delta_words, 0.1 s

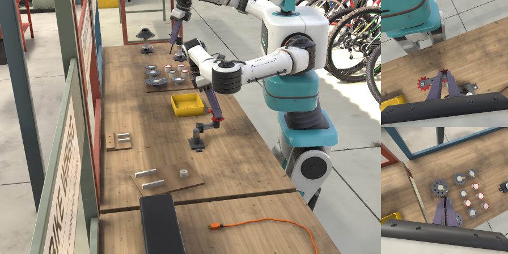R -98 584 2223, -31 94 14, 38 -2 92, 4. L 85 702 1626, 34 94 -2, -6 0 -100, 16. Base. Camera 799, -1 42 91, 100 2 0

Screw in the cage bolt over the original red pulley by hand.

R right 0 close 4 L right 1 down 1 ccw 17 tipleft 1 open 7
